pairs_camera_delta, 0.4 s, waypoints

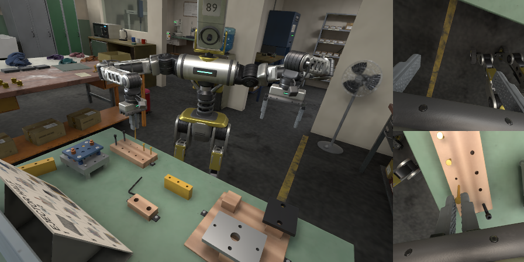R -279 -21 931, -8 88 47, -60 34 -73, 9. L 305 -42 761, -8 88 47, -88 -29 38, 110. Base. Camera 590, 9 -88 -47

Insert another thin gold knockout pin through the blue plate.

R: position x=-56 y=-14 z=-63 rotation rx=-1.3 ry=+14.5 rz=+7.8 grip=-9 | L: position x=+0 y=+0 z=+0 | base forward=+0 left=+0 turn_left=+0.0
